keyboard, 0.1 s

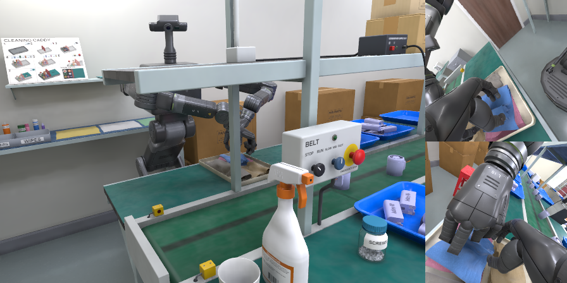R 118 399 1225, -2 100 7, 92 -1 40, 35, tips 15 22 124, 24 71 126, 7 72 125, -10 41 66, -22 39 59. L 82 399 1304, 0 100 -7, 85 3 53, 35, tips 15 -22 124, 23 -72 125, 6 -72 125, -10 -40 66, -22 -39 60. Base. Camera 461, -1 27 96, 100 5 0

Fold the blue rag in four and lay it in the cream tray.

R> a5 r5 s5 L> d2 r5 w2
